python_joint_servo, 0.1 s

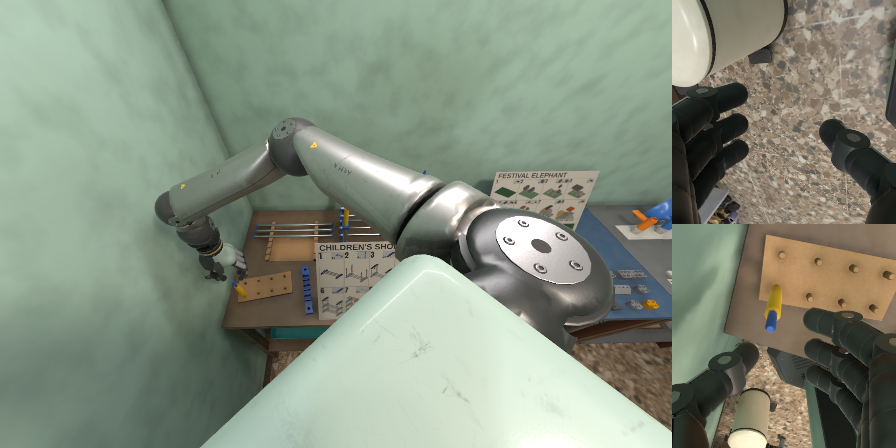R joints 88 4 -115 71 -65 7 -96, 563 -11 964, -1 1 -100, -27 -96 -1, 32, tips 0 -27 145, 23 22 147, 0 22 147, -23 23 147. L joints -8 12 -123 25 -12 -21 -108, -193 316 524, -32 25 -91, 50 -77 -39, 50, tips 0 34 145, 23 -33 147, 0 -33 147, -23 -33 147. Torso joints 896. Base. Head -41 52. Camera 110 -49 1616, 46 -41 -78, -66 -75 0
right.servo_j([1.539, 0.075, -2.001, 1.235, -1.140, 0.116, -1.675])
right.gripper.move(0.032)
right.move_thumb(0.000, -0.027, 0.145)
right.move_index(0.023, 0.022, 0.147)
right.move_middle(0.000, 0.022, 0.147)
right.move_ring(-0.023, 0.023, 0.147)
left.servo_j([-0.132, 0.205, -2.145, 0.440, -0.213, -0.369, -1.884])
left.gripper.move(0.050)
left.move_thumb(0.000, 0.034, 0.145)
left.move_index(0.023, -0.033, 0.147)
left.move_middle(0.000, -0.033, 0.147)
left.move_ring(-0.023, -0.033, 0.147)
torso.move(0.896)
base.move(0.000, 0.000, 0.000)
head.move(-0.722, 0.901)

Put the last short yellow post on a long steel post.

right.servo_j([1.529, 0.061, -2.006, 1.213, -1.133, 0.116, -1.680])
right.gripper.move(0.030)
right.move_thumb(0.000, -0.026, 0.145)
right.move_middle(0.000, 0.022, 0.146)
right.move_ring(-0.023, 0.022, 0.147)
left.move_thumb(0.000, 0.035, 0.145)
head.move(-0.721, 0.900)
